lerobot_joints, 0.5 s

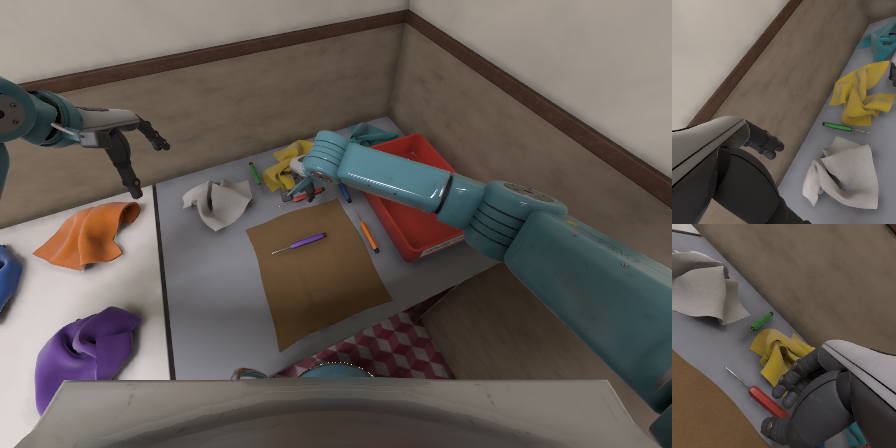R joints 67 4 -77 74 32 -62 45, 555 73 58, 1 0 -100, 89 46 1, 22, tips 15 28 124, 22 66 126, 4 66 125. L joints 35 50 -8 123 47 -98 30, 481 335 220, 0 0 -100, -100 0 0, 96, tips 15 12 123, 21 -106 124, 4 -106 125. Torso joints 293. Base. Head 0 57. Camera 143 0 555, 54 0 -84, 0 -100 0
{"right_j1.pos": 67.5, "right_j2.pos": 4.1, "right_j3.pos": -77.2, "right_j4.pos": 74.1, "right_j5.pos": 32.4, "right_j6.pos": -62.4, "right_j7.pos": 45.3, "right_grip.pos": 23, "right_thumb_x.pos": 14.9, "right_thumb_y.pos": 28.3, "right_thumb_z.pos": 124.1, "right_index_x.pos": 21.6, "right_index_y.pos": 65.8, "right_index_z.pos": 125.7, "right_middle_x.pos": 4.0, "right_middle_y.pos": 65.6, "right_middle_z.pos": 125.4, "left_j1.pos": 35.3, "left_j2.pos": 50.0, "left_j3.pos": -7.5, "left_j4.pos": 123.4, "left_j5.pos": 47.1, "left_j6.pos": -97.6, "left_j7.pos": 29.7, "left_grip.pos": 100, "left_thumb_x.pos": 15.1, "left_thumb_y.pos": 12.0, "left_thumb_z.pos": 123.1, "left_index_x.pos": 21.2, "left_index_y.pos": -105.6, "left_index_z.pos": 124.3, "left_middle_x.pos": 4.1, "left_middle_y.pos": -106.2, "left_middle_z.pos": 125.3, "t1.pos": 293.4, "forward.pos": 0.0, "left.pos": 0.0, "turn_left.pos": 0.0, "pan.pos": 0.0, "tilt.pos": 57.3}

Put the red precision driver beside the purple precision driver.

{"right_j1.pos": 68.0, "right_j2.pos": 0.3, "right_j3.pos": -76.5, "right_j4.pos": 62.4, "right_j5.pos": 35.0, "right_j6.pos": -55.9, "right_j7.pos": 39.1, "right_grip.pos": 25, "right_thumb_x.pos": 15.0, "right_thumb_y.pos": 27.5, "right_thumb_z.pos": 124.1, "right_index_x.pos": 21.4, "right_index_y.pos": 66.3, "right_index_z.pos": 125.6, "right_middle_x.pos": 4.0, "right_middle_y.pos": 66.2, "right_middle_z.pos": 125.5, "left_j1.pos": 35.3, "left_j2.pos": 50.0, "left_j3.pos": -7.5, "left_j4.pos": 123.4, "left_j5.pos": 47.1, "left_j6.pos": -97.6, "left_j7.pos": 29.7, "left_grip.pos": 100, "left_thumb_x.pos": 15.1, "left_thumb_y.pos": 11.9, "left_thumb_z.pos": 123.1, "left_index_x.pos": 21.2, "left_index_y.pos": -105.6, "left_index_z.pos": 124.3, "left_middle_x.pos": 4.1, "left_middle_y.pos": -106.2, "left_middle_z.pos": 125.3, "t1.pos": 293.4, "forward.pos": -0.2, "left.pos": 0.0, "turn_left.pos": 0.0, "pan.pos": 0.0, "tilt.pos": 57.3}
